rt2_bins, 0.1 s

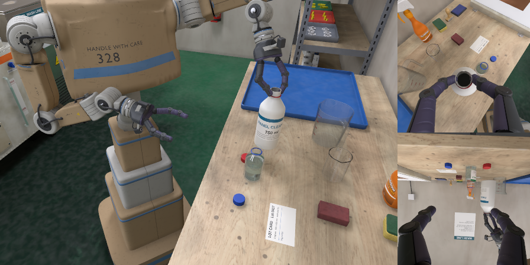R 370 56 172, 71 68 -21, -69 72 0, 109, tips 0 -63 146, 0 62 147. L 463 349 269, 57 -4 -82, -7 -100 0, 24, tips 0 21 145, 0 -20 146. Camera 1027 -214 690, -70 37 -61, 46 89 1

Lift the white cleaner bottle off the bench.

0 128 128 128 128 128 128 34 128 128 128 128 128 128 121 115 136 128 128 127 236 128 128 128 128 128 128
